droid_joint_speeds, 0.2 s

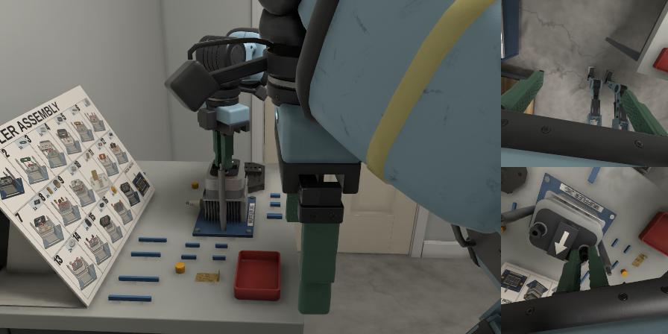R joints 116 43 -80 100 92 -100 -161, 513 -218 147, 0 0 -100, -63 78 0, 12. L joints 130 57 -71 113 -69 115 -118, 411 287 282, 0 0 -100, 0 -100 0, 110. Torso joints 417. Base. Camera 452 575 471, 1 -92 -39, -100 -1 0

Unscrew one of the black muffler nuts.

[-0.01, 0.00, 0.02, 0.00, -0.01, -0.01, -0.30, 0.75, 0.00, 0.00, 0.00, 0.00, 0.00, 0.00, 0.00, 0.00, 0.000, 0.000, 0.000, 0.00]
